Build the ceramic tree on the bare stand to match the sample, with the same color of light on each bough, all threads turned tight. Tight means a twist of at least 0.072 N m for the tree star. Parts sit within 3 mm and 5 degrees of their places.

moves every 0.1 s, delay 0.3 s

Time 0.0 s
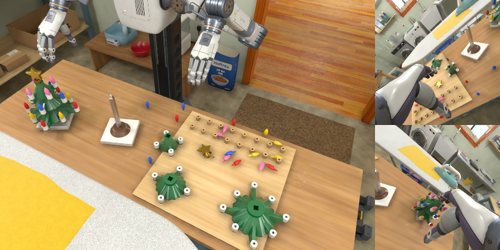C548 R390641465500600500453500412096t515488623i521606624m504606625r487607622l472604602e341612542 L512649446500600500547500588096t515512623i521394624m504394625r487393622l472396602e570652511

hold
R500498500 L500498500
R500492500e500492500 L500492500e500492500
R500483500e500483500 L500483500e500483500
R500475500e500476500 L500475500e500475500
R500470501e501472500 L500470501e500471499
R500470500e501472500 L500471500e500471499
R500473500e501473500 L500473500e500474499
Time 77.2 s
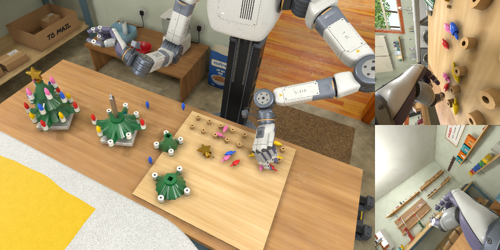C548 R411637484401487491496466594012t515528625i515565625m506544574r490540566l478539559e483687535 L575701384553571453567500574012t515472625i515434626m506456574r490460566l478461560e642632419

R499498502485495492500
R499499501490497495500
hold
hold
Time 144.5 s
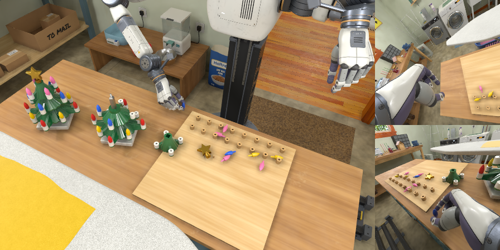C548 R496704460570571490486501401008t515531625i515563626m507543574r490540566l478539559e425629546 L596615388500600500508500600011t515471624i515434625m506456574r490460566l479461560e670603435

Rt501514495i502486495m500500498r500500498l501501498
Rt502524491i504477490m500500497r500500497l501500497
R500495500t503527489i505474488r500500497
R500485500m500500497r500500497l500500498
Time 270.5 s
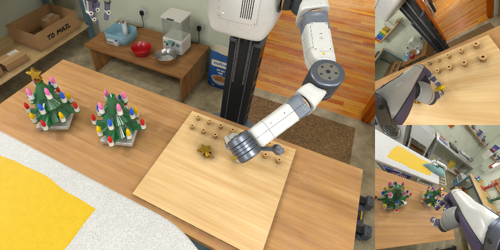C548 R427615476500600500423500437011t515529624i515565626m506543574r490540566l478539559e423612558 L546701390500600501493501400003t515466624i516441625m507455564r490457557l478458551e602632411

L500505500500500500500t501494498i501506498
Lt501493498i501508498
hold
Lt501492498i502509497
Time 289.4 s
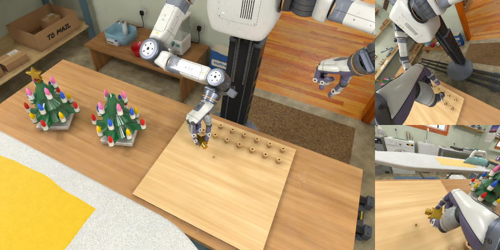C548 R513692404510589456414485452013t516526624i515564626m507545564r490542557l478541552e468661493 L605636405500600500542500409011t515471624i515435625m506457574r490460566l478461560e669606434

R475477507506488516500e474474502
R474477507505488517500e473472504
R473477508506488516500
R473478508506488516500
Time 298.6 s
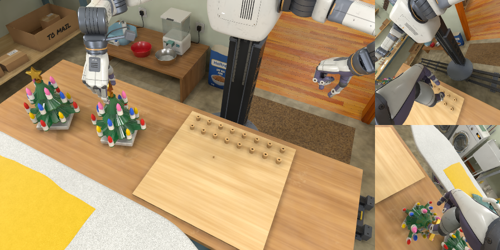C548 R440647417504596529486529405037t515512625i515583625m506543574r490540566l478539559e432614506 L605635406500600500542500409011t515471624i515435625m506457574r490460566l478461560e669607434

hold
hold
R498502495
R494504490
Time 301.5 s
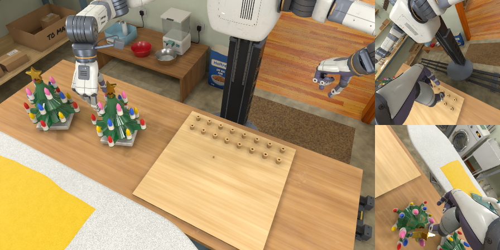C548 R431652414504596529486529405036t517512624i515583625m506543574r490540566l478539559e433615504 L605636405500600500542500409011t515471624i515435625m506457574r490460566l478461560e669607434

R516499513t499497499
R520500505e498499505
R520500498t501498499
R518500489
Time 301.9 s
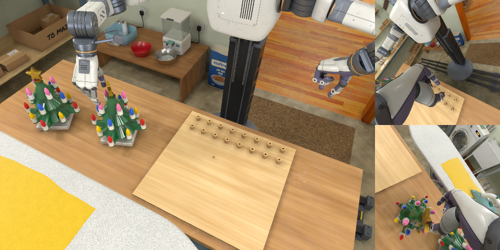C548 R431652422504596529486529405035t514513625i515583625m506543574r490540566l478539559e429616511 L605635406500600500542500409011t515471624i515435625m506457574r490460566l478461560e669607434

R514500484t502499500
R506500480t502500501
R498500479
R489500482
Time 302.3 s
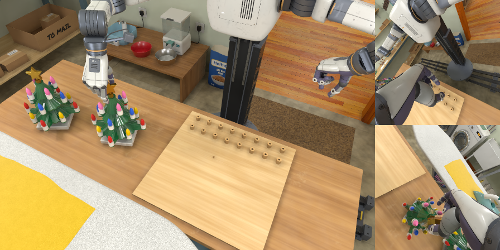C548 R438652422504596529487529405038t514510624i515583625m506543574r490540566l478539559e429616511 L605635406500600500542500409011t515471624i515435625m506457574r490460566l478461560e669607434

R484500487t501503500
R480500495t500503500
R480501502
R481501511t498502500
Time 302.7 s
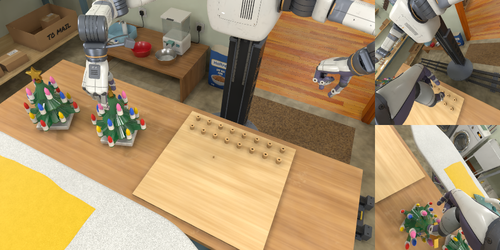C548 R438652414504596529487529405039t516509625i515583625m506543574r490540566l478539559e433615504 L605636406500600500542500409011t515471624i515435625m506457574r490460566l478461560e669607434

R486501516
R494500520
R502500521
R510500518t499498499
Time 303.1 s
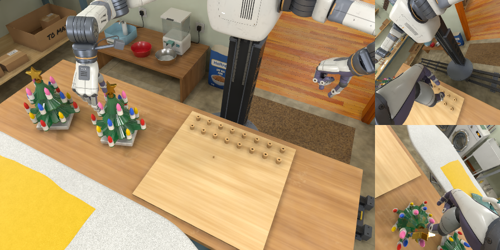C548 R431652414504596529486529405036t516512625i515583625m506543574r490540566l478539559e433615504 L605636405500600500542500409011t515471624i515435625m506457574r490460566l478461560e669607434

R517500513t499497499
R521500505t500497500e498498504
R520500499
R517500493t501498500
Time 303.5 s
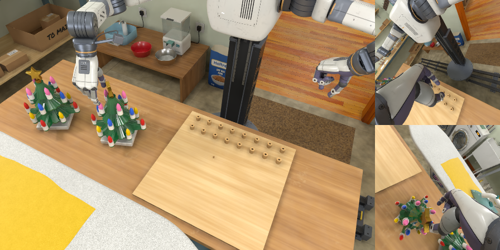C548 R430652422504596529486529405035t515514624i515583625m506543574r490540566l478539559e429616511 L605635406500600500542500409011t515471624i515435625m506457574r490460566l478461560e669607434

R511500492
R506500494t502500500
hold
hold
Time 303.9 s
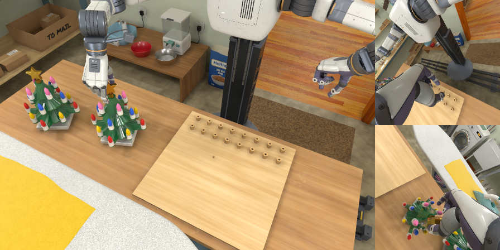C548 R438652422504596529486529405038t514510624i515583625m506543574r490540566l478539559e429616511 L605635406500600500542500409011t515471624i515435625m506457574r490460566l478461560e669606434

Rt501502500
hold
R499499502498499500500t500512500i500488500
R497498506493496500500t500501500
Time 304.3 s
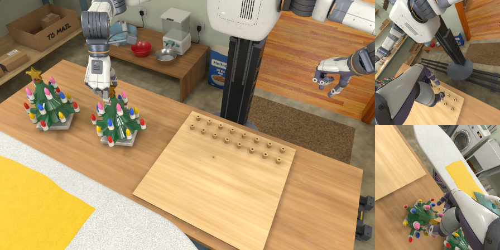C548 R439652421504596529486529405039t515510624i515583625m506543574r490540566l478539559e430616510 L605635406500600500542500409011t515471624i515435625m506457574r490460566l478461560e669606434

R495497510487494501500t500499500i501488500
R492496514484493501500t499501500i500499500
R493495515484493501500t500510499i501495499m500500498r500500499l501500499
R494495513485493501500t500504500i500495500m500501500r500500501l501500500
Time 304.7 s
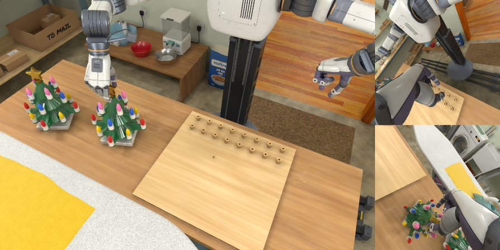C548 R439652422503597524489524403029t515514624i515573625m506543574r490540566l478539559e429617512 L605636405500600500542500409011t515471624i515435625m506457574r490460566l478461560e669606434

R496497509488495501500t500512500i500496500m500500501r500500501
Ri499497501m500500501
Rt500506499i500495499m500500499r500500499
R500500500t500502500i500499500m500500499r500500499
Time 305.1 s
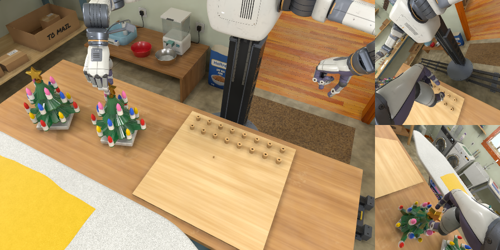C548 R436650426500600503498503400022t515519624i516567625m506544574r490540566l479539559e425619526 L605635406500600500542500409011t515471624i515435625m506457574r490460566l478461560e669606434

Rt500503500i500495499
Rt500502501i500497501m500500501
Rt500503500i500496500
Rt500504500i501496500
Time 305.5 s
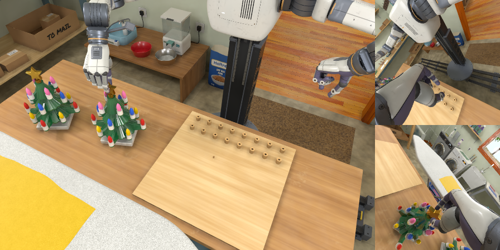C548 R436650427500600500499500400013t515527624i516564625m506544573r490540566l479539559e424620530 L605636405500600500542500409011t515471624i515435625m506457574r490460566l478461560e669606434

R500501500t500505500i501494500
hold
Rt500504500i500501500
Rt500501500i500497499
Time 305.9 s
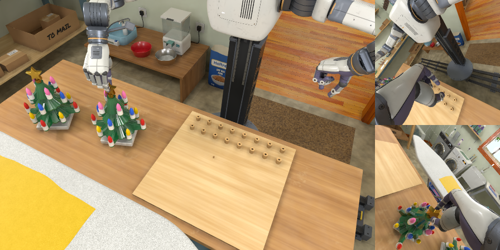C548 R436650427500600500499500400006t515531624i516559625m506544574r490540566l479539559e424620530 L605635406500600500542500409011t515471624i515435625m506457574r490460566l478461560e669606434

Rt501511496i502486495m500500498r500500499l500500499
Rt502520492i504476490m500500497r500500497l500500497
Rt503526489i506470486m500500497
Rm500500497r500500497l501500497
Rt502522491i504475488m500500497r500500497l501501498
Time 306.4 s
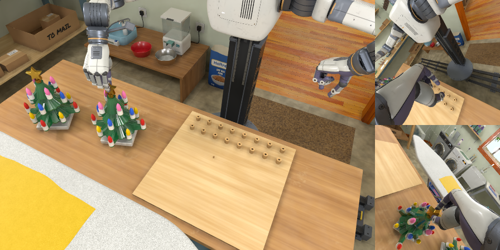C548 R436650427500600500499500400001t515535624i516557626m506544573r490540565l479539559e424620530 L605635406500600500542500409011t515471624i515435625m506457574r490460566l478461560e669606434

Rt503524490i505474487m500500497l501501498
Rt503526489i505473486m500500497r500500497l500500498
R500501501m500500497l500500498
R500502501t505525489m500500497r500501497l500500498
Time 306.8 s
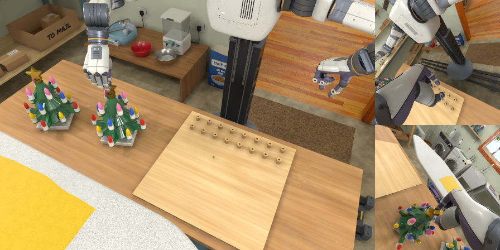C548 R436650427500600500499500400000t514535624i517556626m506544569r490540561l479540555e424620530 L605636405500600500542500409011t515471624i515435625m506457574r490460566l478461560e669606434

R500503501500503500500
R500503501500519500500m500500497l500501498
R499503501501538500500
R499503501501552500500t507525489m500501498r500501499
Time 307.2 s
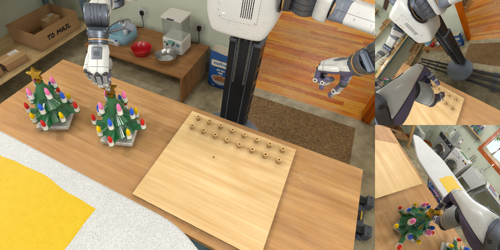C548 R436650427500600500499500400000t513535624i517556625m506544566r490540558l479540552e424620530 L605636405500600500542500409011t515471624i515435625m506457574r490460566l478461560e669606434

R499503501500557500500
R499503501500557500500e509500465
R500503501500557500500r499501499l500501500
R500503501501558500500
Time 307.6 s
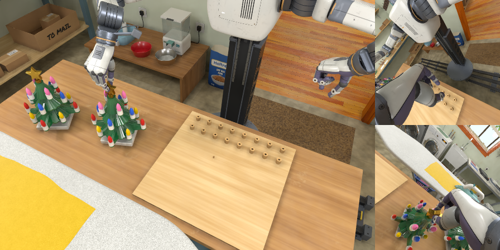C548 R436650427500600500451500413000t513536623i517556625m506545563r490541557l478541551e425620528 L605636405500600500542500409011t515471624i515435625m506457574r490460566l478461560e669606434

R501503501501558500500e519494452
R501503501502555500500t508526489i505474487r500501499e517473456
R501503501502552500500e515451462
R501503501501553500500e519441464 Le500500500
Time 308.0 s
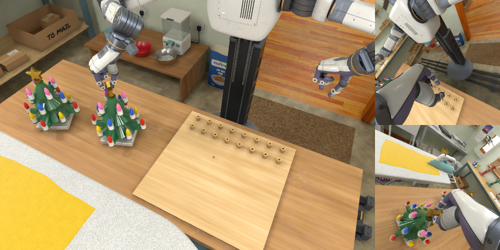C548 R435650427501600499405500470000t513535623i517555625m506545563r490542556l478542551e429621513 L605635406500600500542500409011t515471624i515435625m506457574r490460566l478461560e669606434

R501503501501555500500e525444464
R501503501501558500500e531454463
R501502500501557500500e534466465
R501502500501558500500e536476466
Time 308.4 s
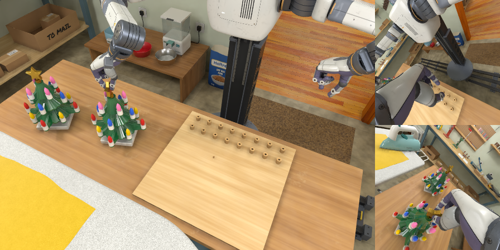C548 R435650427500600499407500538000t513535623i516555625m506545563r490543556l478542551e435606499 L605635406500600500542500409011t515471624i515435625m506457574r490460566l478461560e669606434

R501503501500557500500e533485471
R501502500500545500500t510526489e527492478
R501502500500524500500
R502502499t514527489i505476488
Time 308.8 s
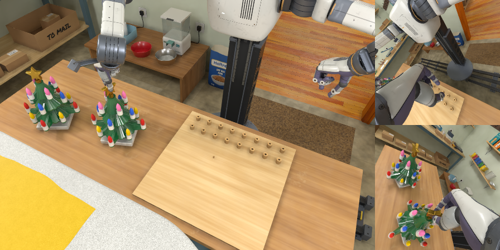C548 R435650427500600501458499591000t512535623i516555625m506545563r490543556l478542551e447591486 L605635406500600500542500409011t515471624i515435625m506457574r490460566l478461560e669607434

hold
hold
R502502499500508499500e505500498
R502502499500516500500t515527488e509501493
